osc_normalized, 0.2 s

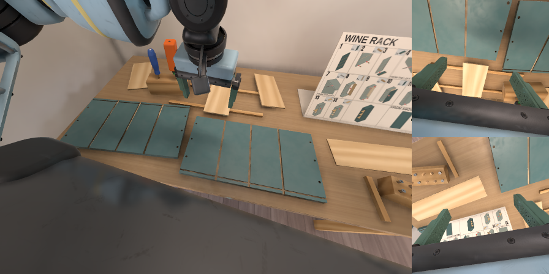R 466 -364 275, 17 1 -99, 0 100 1, 110. L 467 98 220, 18 0 -98, 0 100 0, 110. Base. Head 17 58. Camera 202 20 467, 51 16 -85, 30 -95 0

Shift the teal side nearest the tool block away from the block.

[0.000, 0.000, 0.000, 0.000, 0.000, 0.000, -1.00, 0.000, 0.000, 0.000, 0.000, 0.000, 0.000, -1.00, -0.024, 0.100, 0.177, 0.000, 0.000]
